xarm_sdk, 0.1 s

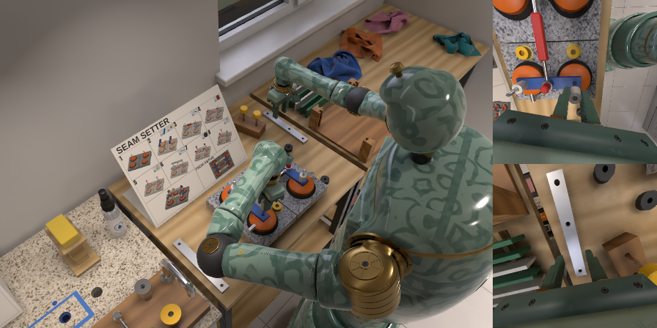R 544 -463 63, 1 0 -100, 30 95 0, 40. L 374 1 153, 0 0 -100, -87 50 0, 20. Base. Camera 114 613 1123, 30 -57 -77, -87 -49 2
right.set_servo_cartesian([544.5, -463.4, 63.4, 179.9, 0.3, 162.6])
right.set_gripper_position(307)
left.set_servo_cartesian([374.1, 0.9, 152.6, -179.8, 0.0, -119.8])
left.set_gripper_position(155)
base.move(0.0, 0.0, 0.0)

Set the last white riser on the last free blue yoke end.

right.set_servo_cartesian([544.5, -463.2, 63.4, 179.9, 0.3, 162.6])
left.set_servo_cartesian([374.7, 0.6, 144.7, -179.7, 0.0, -119.7])
left.set_gripper_position(131)
